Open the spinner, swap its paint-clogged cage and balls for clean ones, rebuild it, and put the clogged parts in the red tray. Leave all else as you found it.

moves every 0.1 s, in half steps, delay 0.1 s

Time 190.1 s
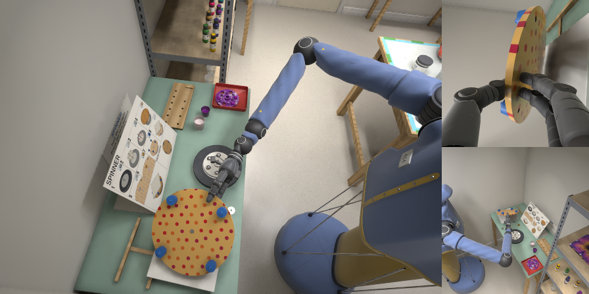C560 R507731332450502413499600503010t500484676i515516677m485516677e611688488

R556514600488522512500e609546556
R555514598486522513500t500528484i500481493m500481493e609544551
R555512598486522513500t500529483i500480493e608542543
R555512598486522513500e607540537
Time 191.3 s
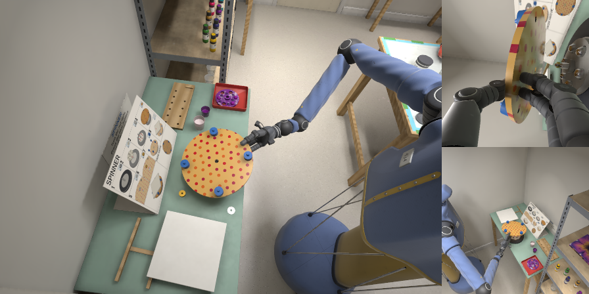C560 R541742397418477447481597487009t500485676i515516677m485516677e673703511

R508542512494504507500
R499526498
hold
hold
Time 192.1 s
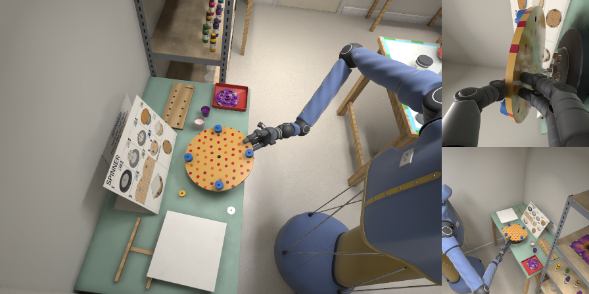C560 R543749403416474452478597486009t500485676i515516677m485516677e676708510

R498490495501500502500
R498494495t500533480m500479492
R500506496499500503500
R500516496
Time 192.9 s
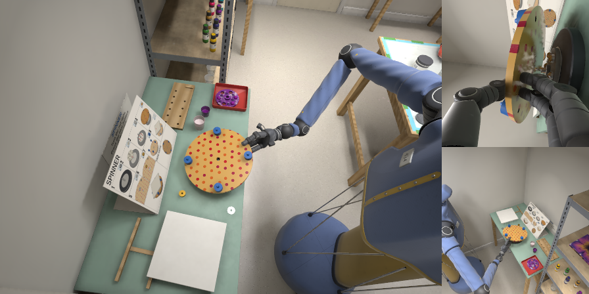C560 R542753402416478451481597488009t500485676i515516677m485516677e675709510

R501508497510500484500
R502508499512500479500
R504514498512500479500
R504514500512500479500
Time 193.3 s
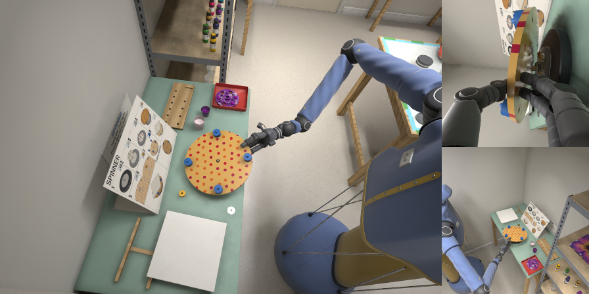C560 R542756402414491450492600495008t500487675i515516677m485517677e676702512

R504514500514498478500t500529481i500476490m500477490
R504514500515498476500
R507516501515500475500t500527483i500475489m500475489
R507514501516500473500t500524486i500476490m500476490
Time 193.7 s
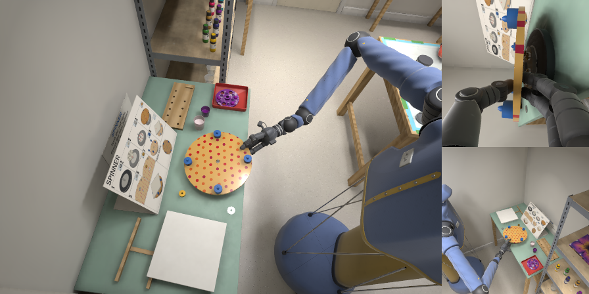C560 R543760402414510449509599505006t500490672i515518678m485518678e678694515

R507512501516498473500t500522487
R507512501519498469500t500511495i500487496m500487496e490446511
R510512502517500470500t500499501i500499500m500499500e484448509
R510506502512500479500t500498501i500500499m500500499
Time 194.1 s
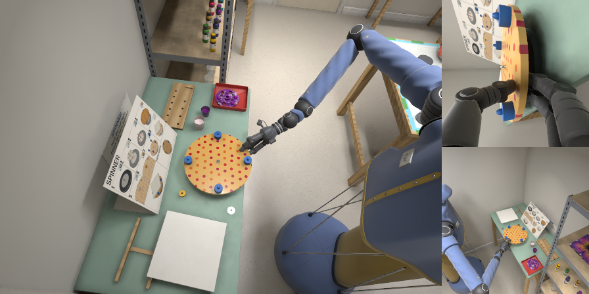C560 R543764402418532452528595516005t500492671i515519679m485519679e676686517

Rm500500499
Rt500501499
hold
Rt500503498
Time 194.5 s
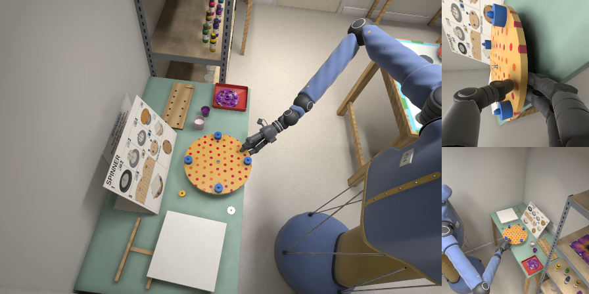C560 R544765403422541454536591521011t500487673i515520679m485520679e675681518

Rt500495499i500506499m500505499
R504498498t500490501i500507499
R513498505t500486503
R531496515t500490503i500502500m500502500
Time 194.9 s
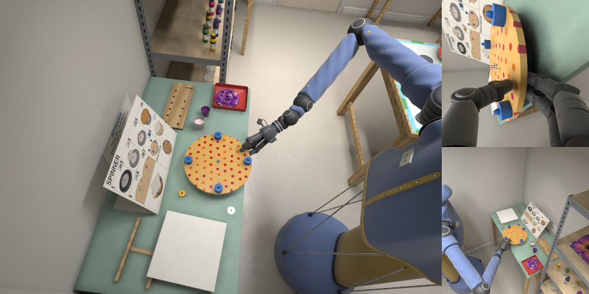C560 R544766403422542454536591521018t500483673i515523678m485523678e675681518

R546484523503500497500t500496502
R551466525505500491500i500499500
R543450522508502488500t500500501
R532446516509502485500
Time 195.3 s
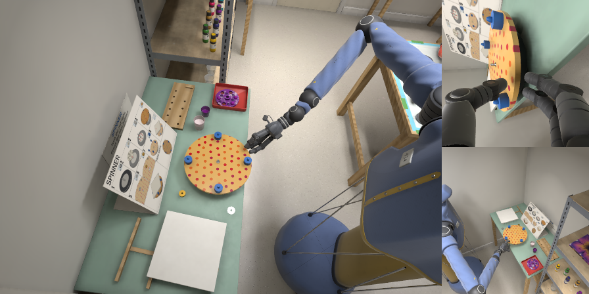C560 R552763408423545455539589522029t500474676i515525678m485525678e685677520

R517456508508500488500
R505476502
R502492499501500497500
R501496497
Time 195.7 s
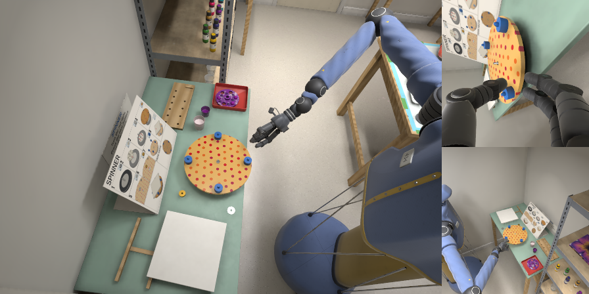C560 R557755410426553458545585526029t500474677i515525678m485525678e691670521

hold
Rt500497501i500503501m500503501
Rt500481506i500518505m500519505
Rt500461506i500539505m500537505
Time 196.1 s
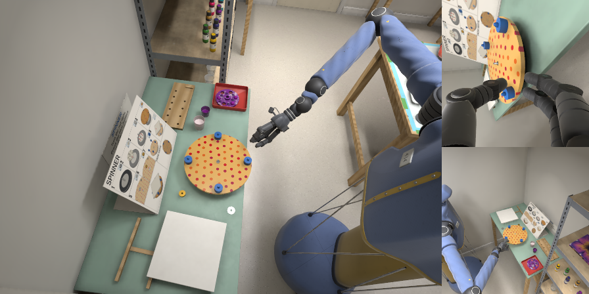C560 R557755410426553458546585526029t500473677i515525678m485525678e691670521

Rt500444500i500556500m500555500
Rt500453495i500545496m500550495
Rt500471494i500531494m500532494
Rt500486496m500514496
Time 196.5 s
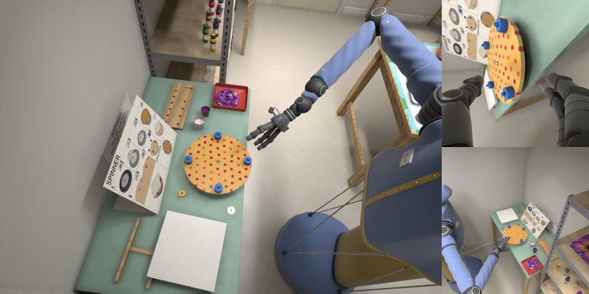C560 R557755410426553458546585526133t500421681i515576682m485576682e691670521

hold
hold
R502496490501500497500t500508500i500491500m500492500
R504496480502500495500t500513500i500488500m500488500e482490499
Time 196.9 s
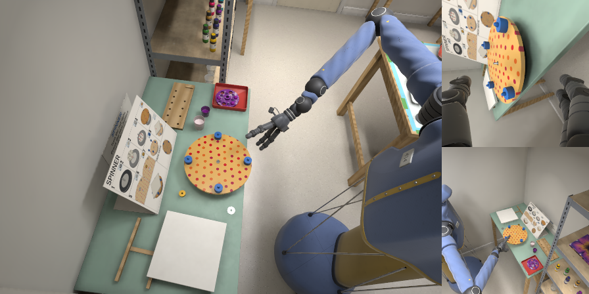C560 R557755410426553458546585526153t500407677i515590678m485590678e691670521

R504494470503502492500i500488500m500489500
R505494463505502491500t500509499i500489499m500490499
R506494455505502487500t500507500i500489500m500489500
R506494451506502484500t500507500i500488500m500489500
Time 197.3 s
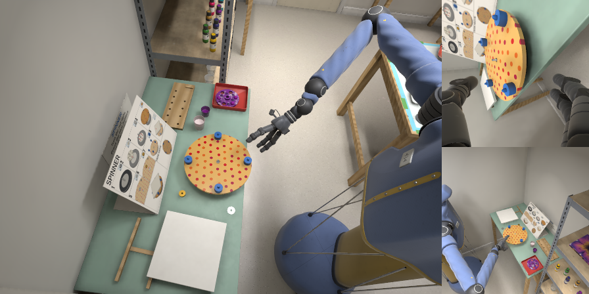C560 R558755404429558460551581527130t500422677i515573678m485575678e682668521

R502494446508504483500t500507500i500488500m500488500
R499496444508504483500t500507500i500488500m500488500
R496498443508502483500t500507500i500488500m500489500e395470482
R495500445508502483500t500508500i500488500m500488500e389464474
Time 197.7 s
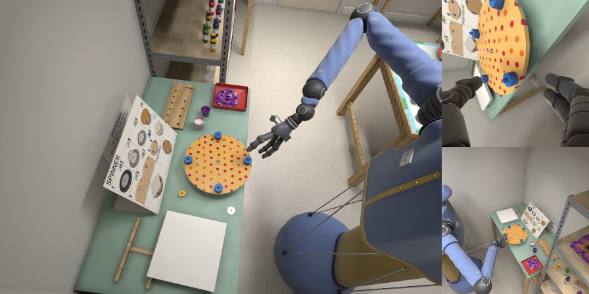C560 R559754395435566463560575529109t500430677i515561678m485562678e668665519

R491500447508502483500t500509500i500488499m500488500e386460466
R490500445507504481500t500509499i500488493m500488496
R489500446509504481500t500509499i500488488m500488490
R489502446510502482500t500510500i500487484m500488485
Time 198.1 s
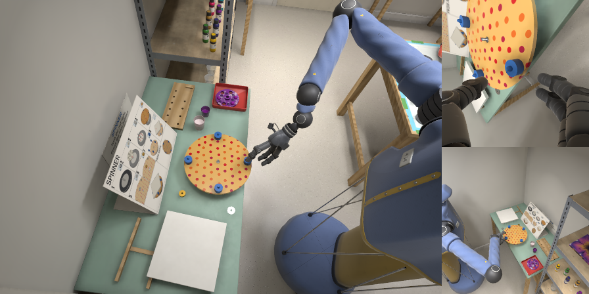C560 R557755384443575468569566531085t500440677i515546676m485548678e643657512

R487504447510502482500t500510500i500489488m500488486
R487504447508504483500t500512493i500491493m500489491e384452430
R485504448508504483500t500512488i500497498m500497496
R485504448510502482500t500512484i500497500m500498499
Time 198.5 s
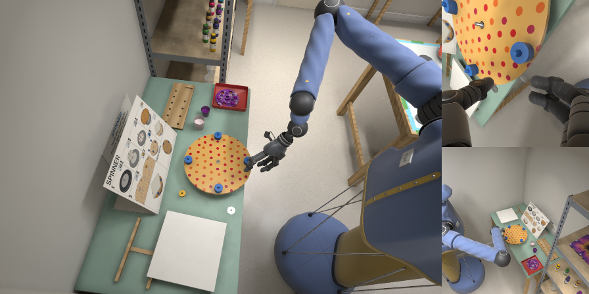C560 R554757374452583473577555533058t500452675i515532661m485533661e618648498

R485506448510502482500t500512488i500498500m500498500
R481506449510502482500t500509494i500499500m500499500
R481508449510504482500t500502503i500495498m500495498
R479508450508504483500t500494504i500499500m500499500e433476425
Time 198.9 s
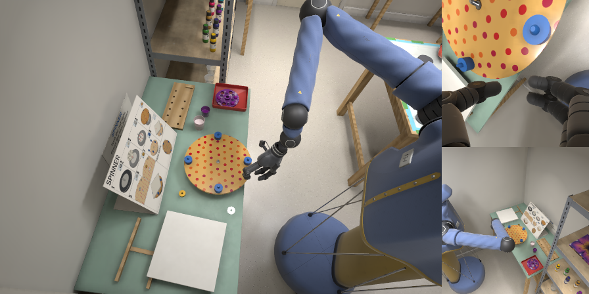C560 R551759364462590479583543535040t500467659i515529660m485530660e598641481

R478508451508502483500t500499499m500499500e441480428
R476508452508502483500t500502496i500502501
R476510452509502485500
R477512453509502485500t500503498
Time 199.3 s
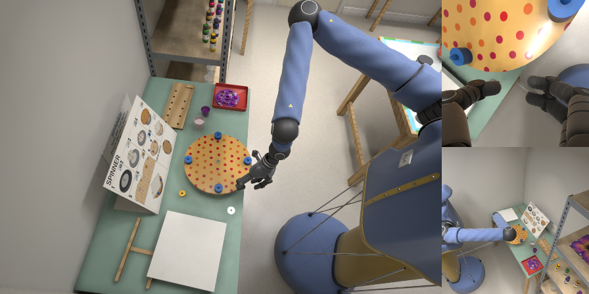C560 R546761354473595485589530535040t500466660i515528660m485528660e584637465

R475514454509502485500t500503500
R473514455509502485500t500502500
R471514456509502485500
R468514459509502485500
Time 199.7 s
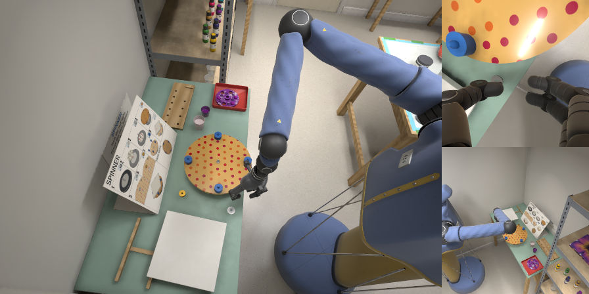C560 R541765345484598491592518535036t500470659i515528660m485528660e574637449

R467514462507502486500e467504432
R469514466506500489500e472506438
R472512471507500490500
R478512477505502491500
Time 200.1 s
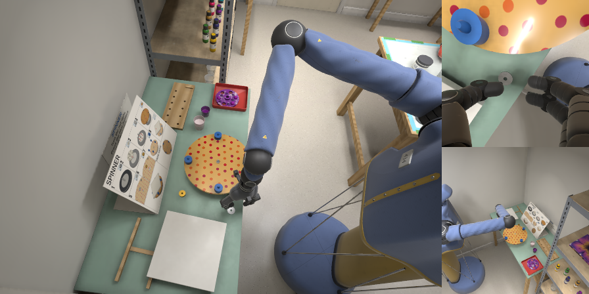C560 R534768338494600497594506535036t500470659i515529660m485528660e567638435

R481508482504502494500
R487506486503500497500
R494502492
hold
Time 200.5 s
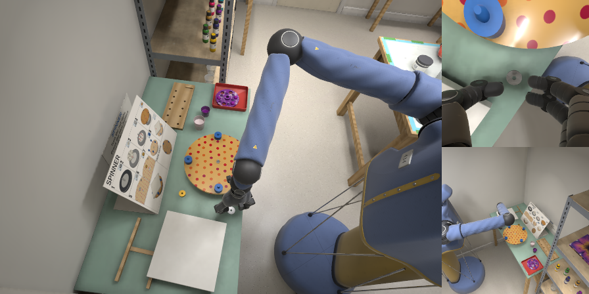C560 R530770334500600500594500534036t500470659i515529660m485528660e563640427

hold
hold
hold
R499520498
R499540498
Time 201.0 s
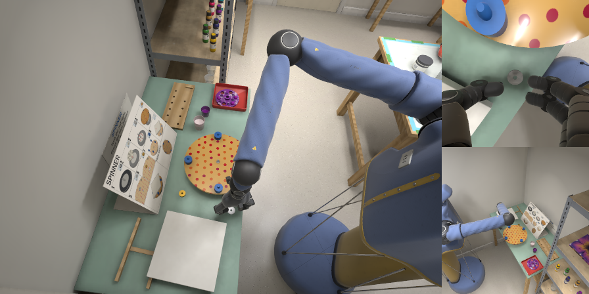C560 R530771334500600500594500534036t500470659i515529660m485528660e563640427

R499548498
R501540497
R501522497
R502506499
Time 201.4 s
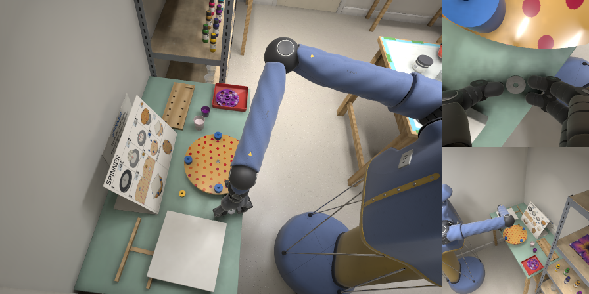C560 R530780334500600500594500534036t500470658i515528659m485528659e562646426

hold
Rt500504500i500496501m500496501
Rt500505500
Ri500496500m500496500
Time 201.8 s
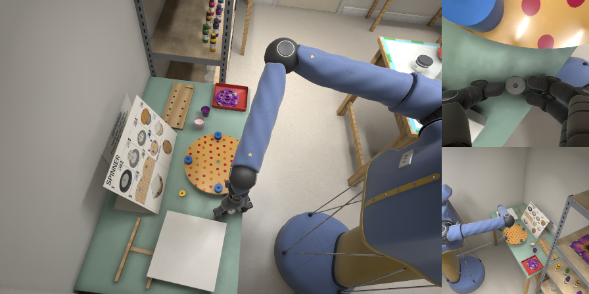C560 R530780334500600500594500534033t500471659i515527660m485527660e562647426

Rt500503500i500495500m500495500
R499502498t500503500i500495500m500495500
hold
Rt500503501i500496501m500496501
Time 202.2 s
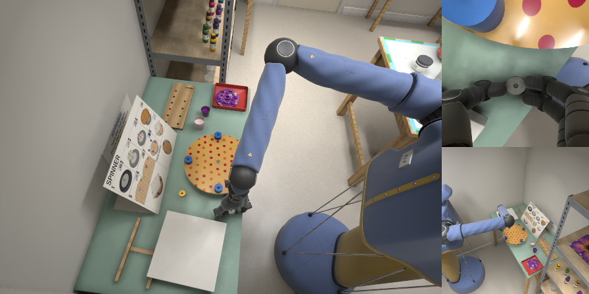C560 R530780334500600500594500534024t500475658i515522659m485521659e562647426

Rt500498500i500501500m500496500
Rm500495500
Rt500500499i500499500m500499500
Rt500503499i500498500m500499500
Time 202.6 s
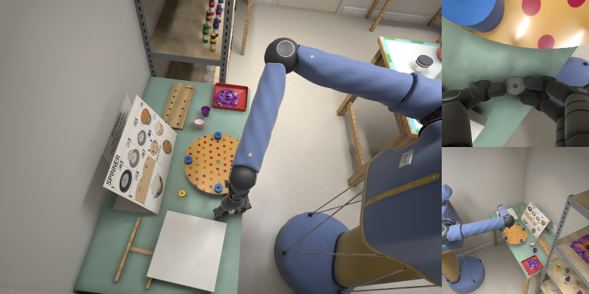C560 R530780334500600500594500534022t500475658i515522659m485517659e562647426

Rt500504499i500497500
hold
R502494499m500499499
R502488499
R501478497
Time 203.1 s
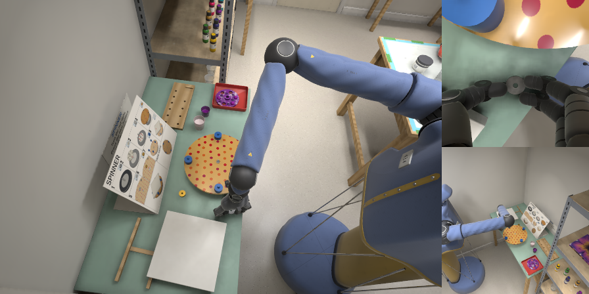C560 R530779334500600500594500534022t500476658i515522660m485518659e562646426

R501468497m500499500
R501466497
R501470497i500496498
R501480497
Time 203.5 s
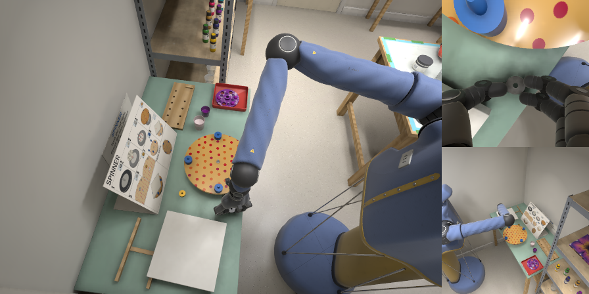C560 R530773334500600500594501534022t500476658i515522661m485518660e563643427

Rt500502499
hold
hold
R496472511
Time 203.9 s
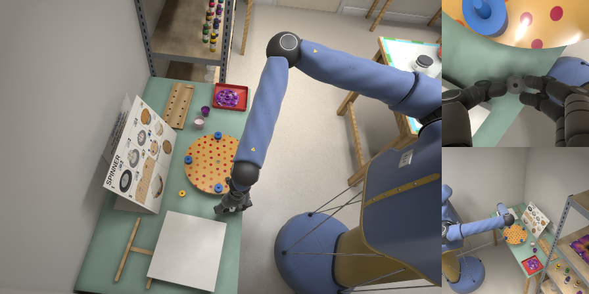C560 R530772334500600500594500534022t500476658i515522660m485517660e563642427

R493444527e513460525
R486418546e523442540
R483408558e530434548
R478410572
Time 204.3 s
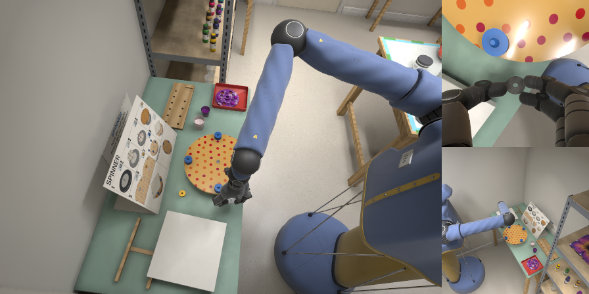C560 R528760341499600500594501534022t500475658i515522660m485517660e566634432

R474420582t500503499
R470434593
R469448600
R467470607t500502499
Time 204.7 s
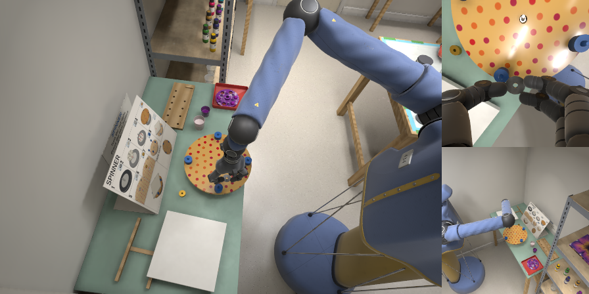C560 R522745359499600499594501534022t500476659i515522660m485517660e574622445

R467492607502500499500
R471526597e522514543
R476550577
R487560548
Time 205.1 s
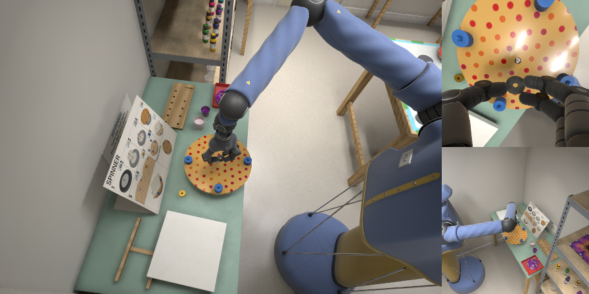C560 R515746381500600499594500534022t500475659i515522660m485517660e582621457

R496552520t500503499
R499530503
hold
hold
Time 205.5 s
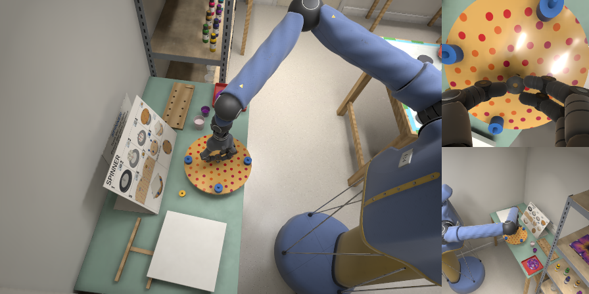C560 R513755386500600500594500534022t500476659i515522660m485517660e582628459

hold
R505504498m500501500
R508512499
R506518499
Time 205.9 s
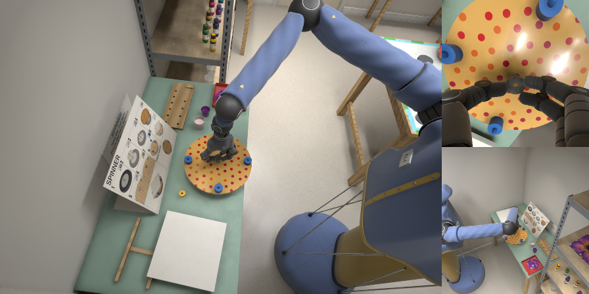C560 R514756386500600500594500534022t500476659i515522660m485518660e582628459

R504518498t500502499i500497498m500499499
R501518497
R501516497
R501514497m500499500
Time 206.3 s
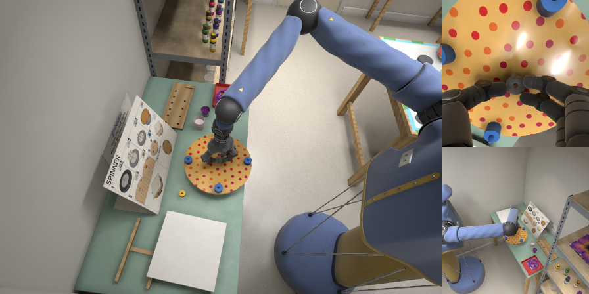C560 R514761386500600500594500534022t500475659i515521660m485518660e581631460

R501514497
R501516497t500502499i500498500m500499500
R503518497t500502500i500498501
R504520498m500498500
